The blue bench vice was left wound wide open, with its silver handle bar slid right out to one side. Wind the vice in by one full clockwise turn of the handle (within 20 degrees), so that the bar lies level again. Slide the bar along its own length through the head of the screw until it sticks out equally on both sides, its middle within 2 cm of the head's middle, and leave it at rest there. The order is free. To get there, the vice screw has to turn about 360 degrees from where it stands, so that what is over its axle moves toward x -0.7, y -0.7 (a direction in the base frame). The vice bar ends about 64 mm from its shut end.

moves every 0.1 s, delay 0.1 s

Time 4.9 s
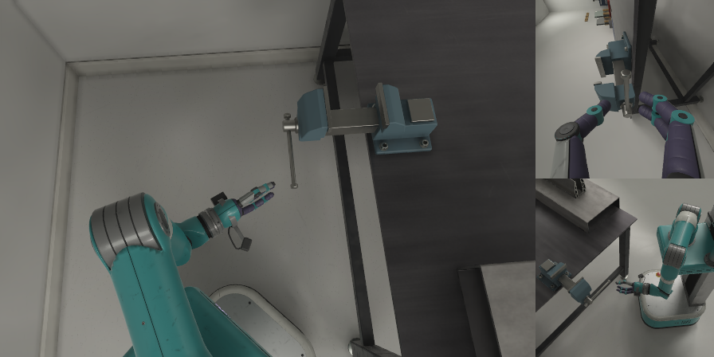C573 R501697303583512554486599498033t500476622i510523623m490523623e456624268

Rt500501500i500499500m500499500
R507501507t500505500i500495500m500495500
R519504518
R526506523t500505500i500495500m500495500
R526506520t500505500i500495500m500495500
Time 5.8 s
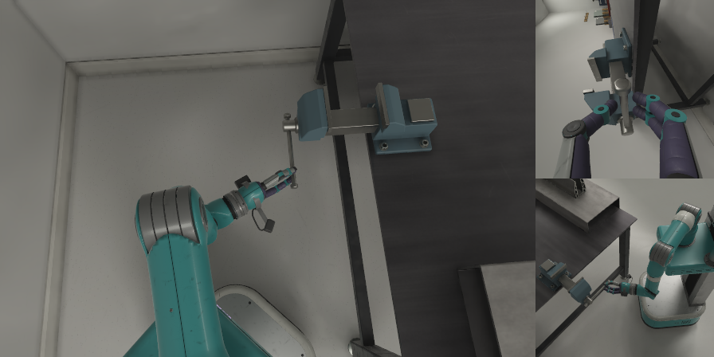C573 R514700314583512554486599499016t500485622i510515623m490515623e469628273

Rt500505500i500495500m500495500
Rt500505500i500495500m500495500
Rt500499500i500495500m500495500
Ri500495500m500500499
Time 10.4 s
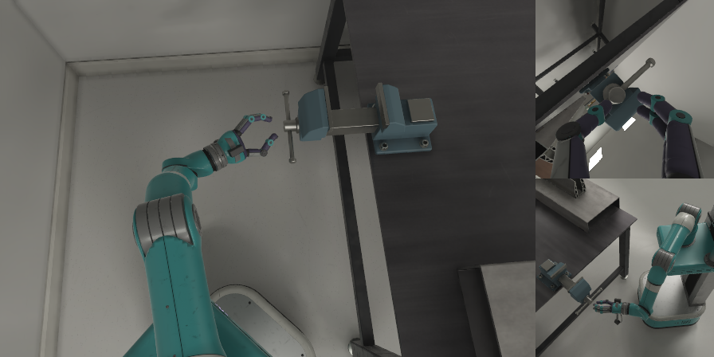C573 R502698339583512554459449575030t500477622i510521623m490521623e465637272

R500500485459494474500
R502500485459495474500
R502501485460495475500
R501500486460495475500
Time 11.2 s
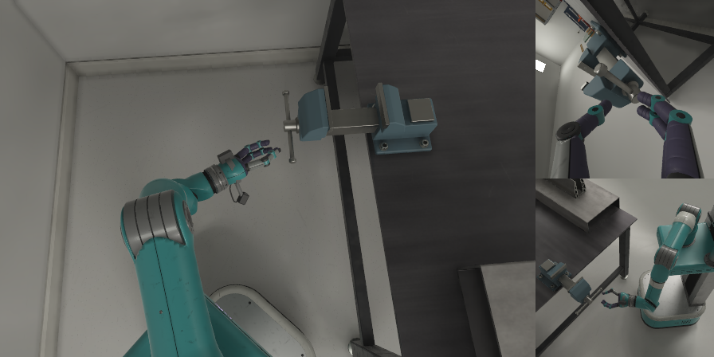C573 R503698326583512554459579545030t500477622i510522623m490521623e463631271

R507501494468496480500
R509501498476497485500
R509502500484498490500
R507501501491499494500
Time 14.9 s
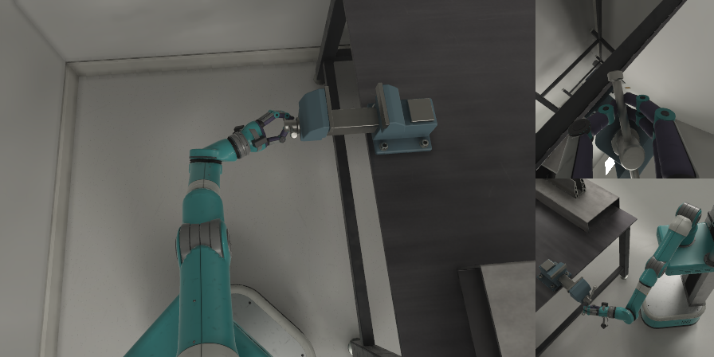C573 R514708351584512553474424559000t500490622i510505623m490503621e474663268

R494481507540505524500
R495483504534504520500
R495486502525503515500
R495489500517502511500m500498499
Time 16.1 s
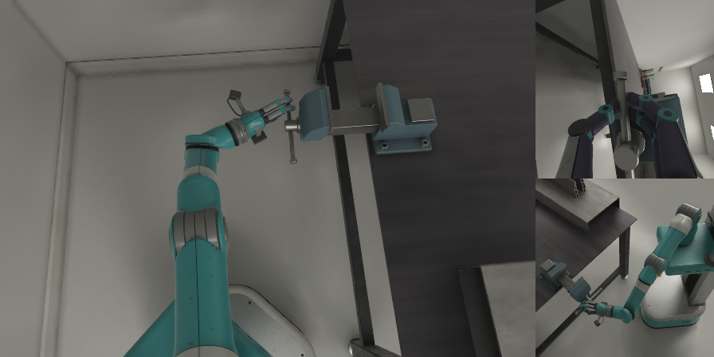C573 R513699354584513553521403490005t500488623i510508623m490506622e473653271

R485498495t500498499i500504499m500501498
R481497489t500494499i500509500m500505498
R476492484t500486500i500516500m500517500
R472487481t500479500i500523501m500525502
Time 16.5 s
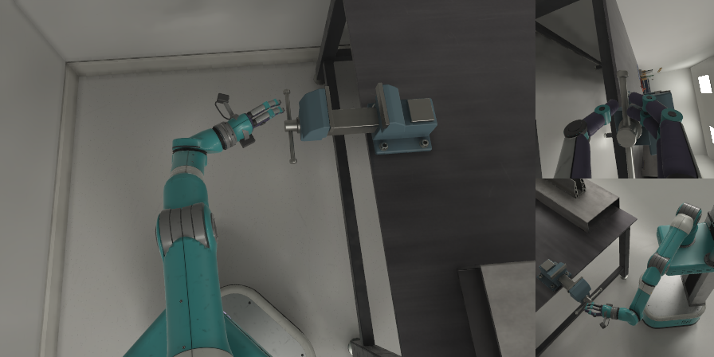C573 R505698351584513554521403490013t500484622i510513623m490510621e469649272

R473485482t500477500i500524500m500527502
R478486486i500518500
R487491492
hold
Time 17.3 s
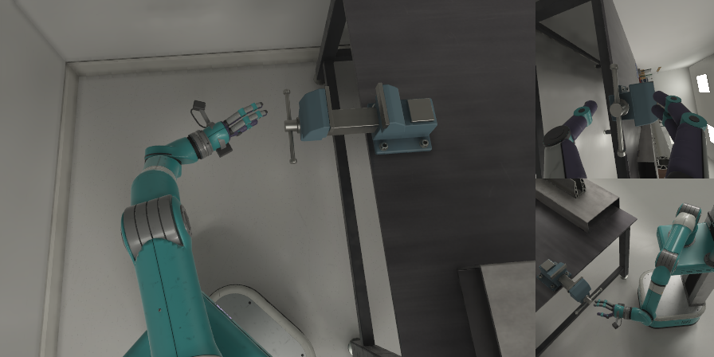C573 R495691344584513553521403490066t500459622i510540623m490539623e461636271

hold
hold
Rm500501500
hold
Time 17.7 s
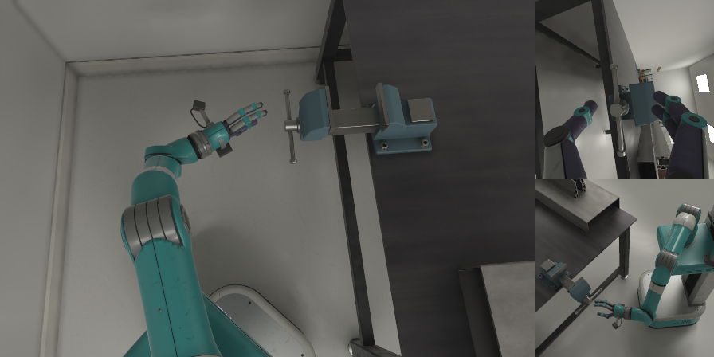C573 R495691344584513553521403490066t500459622i510540623m490539623e461636271

done
